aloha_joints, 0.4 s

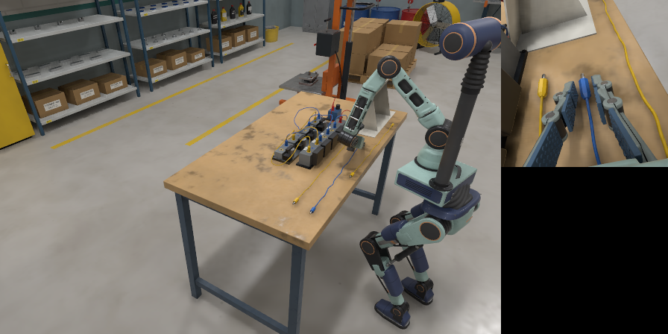R joints -19 41 19 125 -73 76 -13, 420 -4 25, 29 -81 -50, -94 -34 0, 24. Torso joints 279. Base. Camera -559 1472 944, 67 -51 -53, -62 -79 -2
[-0.331, 0.709, 0.332, 2.187, -1.272, 1.322, -0.218, 0.17, 0.279, 0.000, 0.000, 0.000]

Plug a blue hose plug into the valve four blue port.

[-0.304, 0.732, 0.340, 2.182, -1.302, 1.322, -0.207, 0.17, 0.280, 0.000, 0.000, 0.000]
